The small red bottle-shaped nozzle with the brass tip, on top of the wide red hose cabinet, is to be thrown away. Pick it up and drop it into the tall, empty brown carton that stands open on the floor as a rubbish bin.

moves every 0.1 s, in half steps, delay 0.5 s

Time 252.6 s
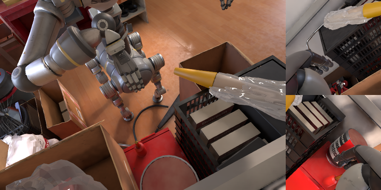C554 R470626354500600500551500414081t513490603i518589604m503590605r489590602l476588586e385602347 L554612430500600500449500586081t513510603i518411604m503410605r489410602l476412586e549631496

hold
R499502498499504498500t500503501i500497501m500496500r500496500l500497501
R499506496499510498500t500505501i500495501m500495500r500495500l500497502 L500500500
R500510493498518497500m500495500r500495500
R501514490497526492500t500503501m500499500r500497500l500499501e507506500
R498518487496532491500t500510502i500496501m500497500l500498501e508494497
R497520485494536492500t500502500i500499500m500498500l500499500e510480493
R500520486494536492500t500506501i500497501l500499501e514476493
R500520486496536491500t500513501i500493501m500496500e516476492
R498520487496536491500t500497499i500501499m500499500l501499501e519476492
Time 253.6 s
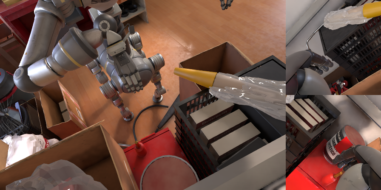C554 R470627353502600499542498409077t513494604i518584605m503585605r490585602l476585587e386603347 L554612430500600500449500586081t513510603i518411604m503410605r489410602l476412586e549631496

R499520484494536492500i500503499m500501500l501500500e522476493
R500520486494534492500e524476493
R498522487496534491500e524478493
R497522485496536491500l499500500e527480494
R497520485496536491500t500499500e528480496
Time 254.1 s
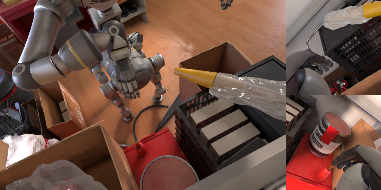C554 R470632349509599493513492401065t513503606i518580606m503582605r490584602l476583588e389598346 L554612430500600500449500586081t513510603i518411604m503410605r489410602l476412586e549631496

R498520487496536491500e529478497
R497520485494536492500e531478499
R496522486494536492500e531480499
R496522486496536491500e531480499
R496522486496536491500e531480499
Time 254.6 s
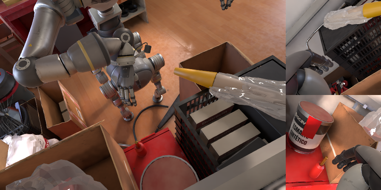C554 R469638345514598484478488403073t513497605i518583605m503583605r490584602l477583589e396592344 L554612429500600500449500586081t513510603i518411604m503410605r489410602l476412586e549631496

R496520486496536491500e530480502
R494520484496536491500e530480502
R495520482496536491500e530480502
R495522482494534492500e531482503
R495520482494534492500e529482504
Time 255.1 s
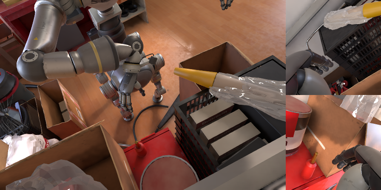C554 R468644340515595474443487419074t513496605i518583605m503583605r490584602l477581589e404586343 L554612430500600500449500586081t513510603i518411604m503410605r489410602l476412586e549631496

R494520484496536491500e528484506
R495520482496536491500e522498504
R497520481496536491500
R495520482496536491500
R496518483496532493500
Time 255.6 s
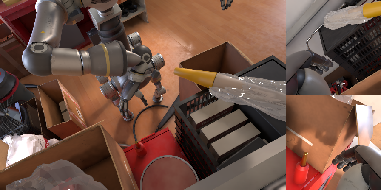C554 R467650335513593465418490444074t513496605i518583605m503583605r490584602l477581589e412581344 L554612429500600500449500586081t513510603i518411604m503410605r489410602l476412586e549631496

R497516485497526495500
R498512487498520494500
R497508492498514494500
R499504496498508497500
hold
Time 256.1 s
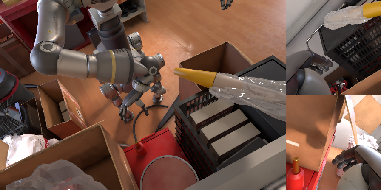C554 R465655330508590458404496472074t513496605i518583605m503583605r490584602l477581589e417582345 L554612430500600500449500586081t513510603i518411604m503410605r489410602l476412586e549631496

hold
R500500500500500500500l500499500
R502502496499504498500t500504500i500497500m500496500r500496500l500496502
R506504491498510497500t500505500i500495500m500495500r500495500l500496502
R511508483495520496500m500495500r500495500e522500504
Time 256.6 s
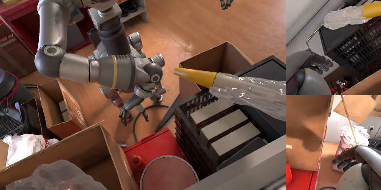C554 R465658327505589454401500490074t513496605i518583605m503583605r490584602l477581589e418586345 L554612430500600500449500586081t513510603i518411604m503410605r489410602l476412586e549631496

R514510478494526494500t500504500i500496500m500495500r500495500e532496508
R515510476492530491500t500504500i500499500m500499500e530504509
R512512475491532489500t500515500i500493500m500496500
R512512475492534491500t500501500i500498500m500499500
R513512477492534491500t500508500i500495500m500496500
R510512479491532489500t500494500i500502500m500501500
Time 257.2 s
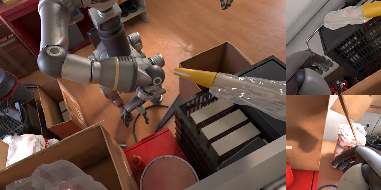C554 R466659326504588453400502496066t513500605i518579605m503579605r490579602l477577591e421586346 L554612430500600500449500586081t513510603i518411604m503410605r489410602l476412586e549631496

R506510479492532491500m500501500
R505510482493528493500m500501500
R503508486493522493500
R501506490495516496500
R501504494498510497500
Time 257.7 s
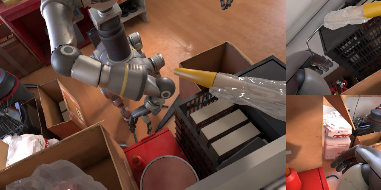C554 R470662318494584446405511529052t513508605i518573606m503574605r490575602l477577591e428590348 L554612430500600500449500586081t513510603i518411604m503410605r489410602l476412586e549631496

hold
R499500498
hold
hold
R497506488
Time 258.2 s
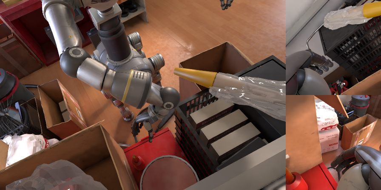C554 R470664314486581443415520548058t513504605i518575606m503575605r490575602l477577591e431594350 L554612430500600500449500586081t513510603i518411604m503410605r489410602l476412586e549631496

R492516477498500501500
R484528462
R478536450
R479538447
R481534453i500499500m500498500r500498500l500498500
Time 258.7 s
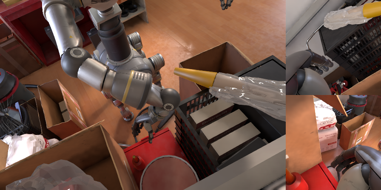C554 R470665313486581443416521551058t513504605i518575606m503575605r490575602l477577591e431595350 L554612430500600500449500586081t513510603i518411604m503410605r489410602l476412586e549631496

R483528461t500503500i500497500m500497500r500497500l500497501
R487522470t500506500m500498500r500494500l500495500
R491514479t500499500i500499500r500499500l500498500
R496508486t500501500i500497500m500496500r500497500l500497500
R497504492t500502500i500496500l500499500
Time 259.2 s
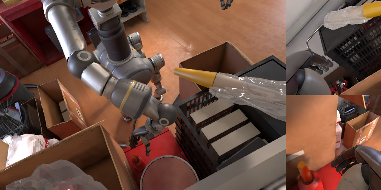C554 R466671304485580442416521551058t513504605i518575606m503575605r490575602l477577591e434601353 L554612430500600500449500586081t513510603i518411604m503410605r489410602l476412586e549631496

Rt501512499i500494500
R500500500499500498500t500499500i500499500
Rt500499500i500498500m500498500r500498500l500498500
R500500500t499500500i500496500m500495500r500495500l500495500
Rt500504500i500495500m500495500r500495500
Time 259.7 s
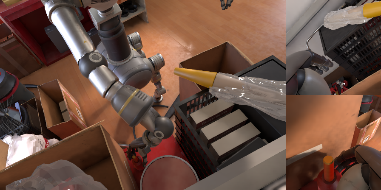C554 R463677294485580442416521551053t513506605i518572606m504571605r490571602l477572592e439607357 L554612430500600500449500586081t513510603i518411604m503410605r489410602l476412586e549631496

Ri500495500m500495500r500495500l500496500
Rt500505500i500494500m500495500r500495500l500495500
Rt500500499i500494500m500500499r500495500
Ri500494500m500501500r500495500l500495500
Rt501511499i500495499m500496499r500495500l500495500
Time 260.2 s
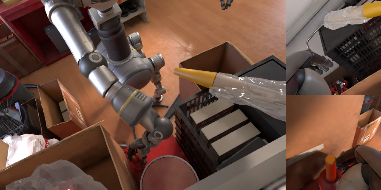C554 R462678294486580442417522551044t513510605i518566606m504567605r490567602l477568592e439607357 L554612430500600500449500586081t513510603i518411604m503410605r489410602l476412586e549631496

Rt502525495i500490497m500492499
Rt503536489i499484494m500490497
R500498500i499483494m500490497r500495498
R500492500t503534489i499481494m500488497r500494498l500498500
R500480500t502533489i500480494
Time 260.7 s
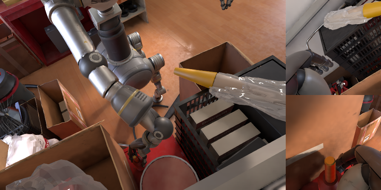C554 R463678294486580442417522551038t512511604i518559606m504564605r490559602l477561592e439607357 L554612430500600500449500586081t513510603i518411604m503410605r489410602l476412586e549631496

R498462501
R498450504t501534488m501488496r501496499
R496450508
R497456509
R496470508
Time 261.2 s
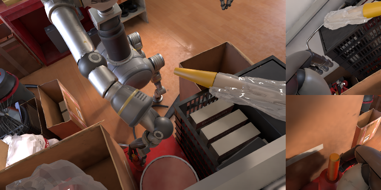C554 R463677294486580442416522550033t514515604i517559605m503562605r489557602l477557592e438606356 L554612430500600500449500586081t513510603i518411604m503410605r489410602l476412586e549631496

R497482507
R499492503
R500496500
hold
hold
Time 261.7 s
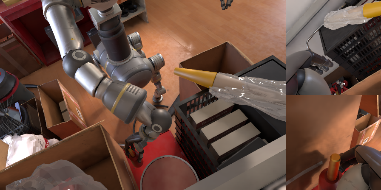C554 R462665296486580442416522550033t514515604i519559606m503562606r489556602l476556592e431596350 L554612430500600500449500586081t513510603i518411604m503410605r489410602l476412586e549631496

R505500511500494500500
R509500525502486499500
R516498542501478497500t500534488
R521496556502472496500
R523496564502468496500
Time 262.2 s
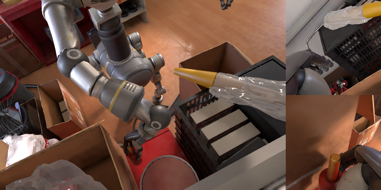C554 R462663297486580442417522551033t514515604i519559606m503562606r489556602l476556592e429594349 L554612430500600500449500586081t513510603i518411604m503410605r489410602l476412586e549631496

R524496568501466494500
R523496571501464494500
R522492569502464496500
R521494570502466496500
R521494570502466496500
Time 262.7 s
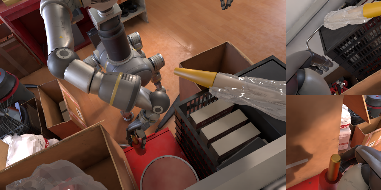C554 R466662307499581441409523534033t513515604i519559606m503562606r489557602l476556592e424591347 L554612430500600500449500586081t513510603i518411604m503410605r489410602l476412586e549631496

R521492570502464496500e500482500
R520492573504464495500e504482499
R521492575503466493500
R522492572501466494500
R523492571502464496500
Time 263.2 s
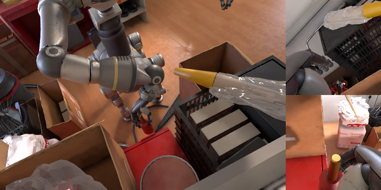C554 R473661327522581446404528503033t513515604i519559606m503562606r489557602l476556592e419587345 L554612430500600500449500586081t513510603i518411604m503410605r489410602l476412586e549631496

R526494572502464496500
R532496570502466496500
R536498568502466496500
R539500565501464494500
R543502565501464494500
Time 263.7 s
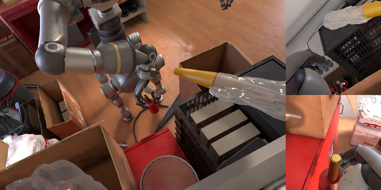C554 R479659345541580457409532474033t513515604i519559606m503562606r489557602l476556592e420583345 L554612429500600500449500586081t513510603i518411604m503410605r489410602l476412586e549631496

R549504563504464495500e543500517
R552506559504464495500e544500519
R555510557501466494500i498480493m501487495r501495499e542506520
R557512556501466494500e543510522
R558514555501464494500
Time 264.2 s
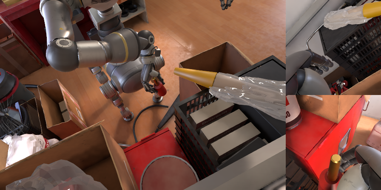C554 R490658367557579476426536443033t513515604i519559606m503562606r489557602l476556592e428583347 L554612430500600500449500586081t513510603i518411604m503410605r489410602l476412586e549631496

R562516553501464494500
R563518552502464496500
R563518552502464496500
R565522550503466493500
R566524548503466493500e523544523
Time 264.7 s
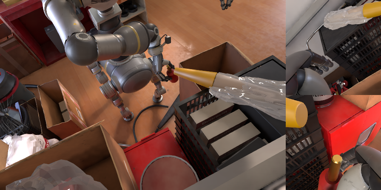C554 R505660384565576499451540423033t513515604i518559605m504562606r489557602l476556592e440585353 L554612430500600500449500586081t513510603i518411604m503410605r489410602l476412586e549631496

R566528548502464496500e510572522
R567530547501464494500e504586524
R567534547501464494500e504588531
R566538545501466494500e504586538
R564544542503466493500e503584548
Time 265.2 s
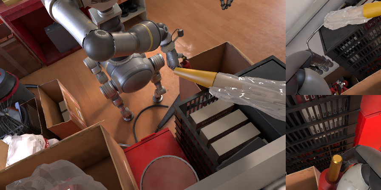C554 R523666399565573522481544412033t513515604i518559605m504562605r490557602l476556592e450589360 L554612430500600500449500586081t513510603i518411604m503410605r489410602l476412586e549631496

R559550538501466494500e502580554
R548552528501470494500e501570552
R534552518502476496500e498556544
R518542509501482497500e497540531
R508530504501488497500e495526518
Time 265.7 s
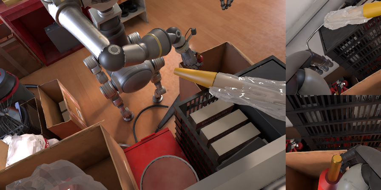C554 R541675413557570544514545412033t513515604i518559605m504562605r490557602l476556592e453611368 L554612430500600500449500586081t513510603i518411604m503410605r489410602l476412586e549631496

R502516499
R499506498
hold
hold
R500500500t500526493i499485496m500490497r501496499
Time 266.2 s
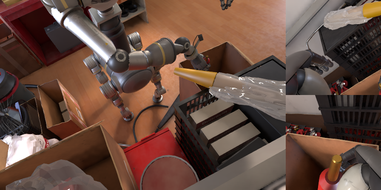C554 R551687419547567557535545418033t513515604i518559605m504562605r490557602l476556592e453628380 L554612430500600500449500586081t513510603i518411604m503410605r489410602l476412586e549631496

Rt500509499i500495499m500497499r500499500
Rt500499500i500501500m500501500r500501500
Rl500501500
Ri500501500m500501500r500502500l500502500
Rt500500499
Rt500498500i500503500m500503500r500503500l500504500
Rt500495500i500507500m500506500r500508500l500508500
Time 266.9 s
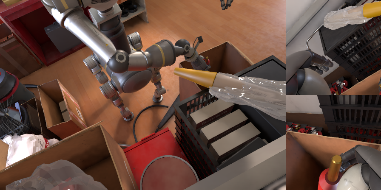C554 R551690419546567558537545419035t513514605i518559606m504562606r490557602l476556592e452630381 L554612430500600500449500586081t513510603i518411604m503410605r489410602l476412586e549631496

Rt500495500i500508499m500507499r500510500l500513500
Rt500497500m499504500r500508500l501510500
Rt500499500i500502500m499500500l501506500
Rt500501500
R500498500t500500501i500501500m500501500r500502500l500502500
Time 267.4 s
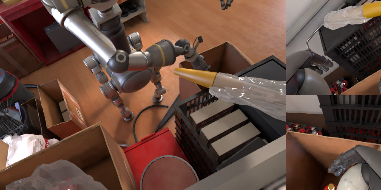C554 R551690419546567558537545419040t513512604i518563606m504565606r489560602l476559592e452630381 L554612430500600500449500586081t513510603i518411604m503410605r489410602l476412586e549631496

R500488500t500496500i500505500m500505500r500505500l500505499e496504501
R498474501t500493500i500508500m500508500r500509500l500507498e494500494
R489450502t500490500i500510500m500510500r500510500l500508497e493488478
R481430503t500489500i500510500m500510500r500511500l500509496
R466420503t500489499i500508500m500511500r500509500l499509496
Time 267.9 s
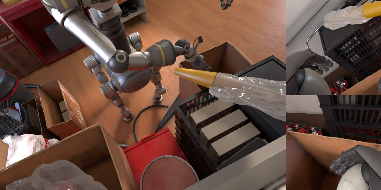C554 R551690419546567558537545419049t513508604i518569605m503570605r489569602l477571592e452630381 L554612430500600500449500586081t513510603i518411604m503410605r489410602l476412586e549631496

R455420508t500492499i500505500m500509500r500507500l499507497
R452434508i500505499r500506499
R457452507
R470470506
R481482503
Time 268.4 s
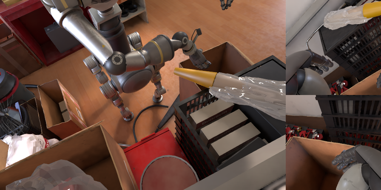C554 R548677420547567558537545419074t512496605i518583605m503583606r489583603l477583588e450627377 L554612430500600500449500586081t513510603i518411604m503410605r489410602l476412586e549631496

R491492501
hold
hold
hold
hold
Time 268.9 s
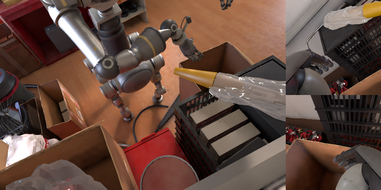C554 R537663421547567558537545419081t513490603i518589604m503590606r489590602l476587586e445623368 L554612430500600500449500586081t513510603i518411604m503410605r489410602l476412586e549631496

hold
hold
hold
hold
hold
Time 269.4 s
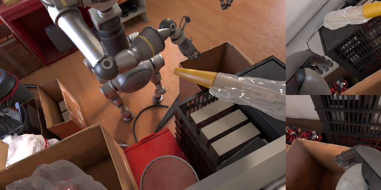C554 R536662421546567558537545419081t513490603i518589604m503590606r489590602l476587586e444622368 L554612430500600500449500586081t513510603i518411604m503410605r489410602l476412586e549631496

hold
hold
hold
hold
hold
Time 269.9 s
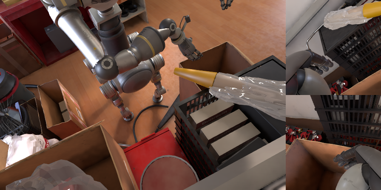C554 R536662422546567558537545419081t513490603i518589604m503590606r489590602l476587586e444622368 L554612430500600500449500586081t513510603i518411604m503410605r489410602l476412586e549631496

done
